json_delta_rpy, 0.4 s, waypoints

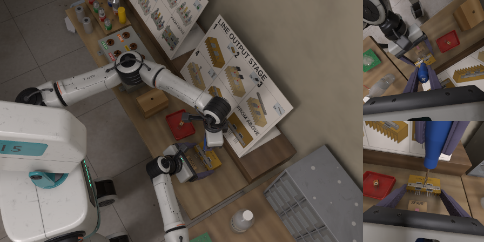R 533 23 29, 69 15 -71, 21 -98 0, 112. L 544 25 180, 0 0 -100, 24 97 0, 27. Base. Camera 258 -380 1415, 17 38 -91, 95 -32 4

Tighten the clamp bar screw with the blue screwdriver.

{"right": {"rotation": {"roll": 0.0, "pitch": -0.1, "yaw": 0.0}, "grip": 0.79}, "left": {"position": {"x": -0.8, "y": 0.7, "z": 6.2}, "rotation": {"roll": 0.2, "pitch": 0.3, "yaw": 34.5}, "grip": 0.00}, "base": {"forward": -0.2, "left": 0.0, "turn_left": 0.0}}
